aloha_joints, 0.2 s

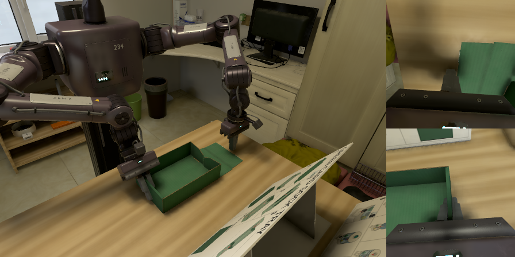R joints 93 34 -109 115 -66 -44 167, 519 -100 822, 64 -1 -77, -1 -100 0, 6. L joints 108 46 -122 94 -71 11 136, 510 273 817, 0 1 -100, -1 -100 -1, 0. Torso joints 629. Base. Camera 962 -339 1395, -62 55 -56, 65 76 3
[1.886, 0.796, -2.123, 1.635, -1.242, 0.185, 2.375, 0.00, 1.631, 0.593, -1.896, 2.015, -1.149, -0.760, 2.922, 0.06, 0.629, 0.000, 0.000, 0.000]

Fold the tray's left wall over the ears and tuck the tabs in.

[1.885, 0.792, -2.123, 1.629, -1.242, 0.187, 2.370, 0.00, 1.614, 0.588, -1.913, 2.001, -1.113, -0.785, 2.904, 0.06, 0.628, 0.000, 0.000, 0.000]
